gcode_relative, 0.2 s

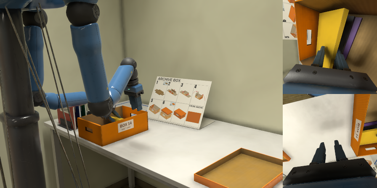R 444 -46 212, 17 0 -98, -3 100 0, 30. L 498 217 81, 67 2 -74, -74 -2 -67, 32. Base. Camera -500 -1191 617, 63 74 -22, 75 -66 -5

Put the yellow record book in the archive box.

T2 G91 G1 X-12.2 Y-0.8 Z-16.1 A0.0 B0.0 C0.0 S32.1
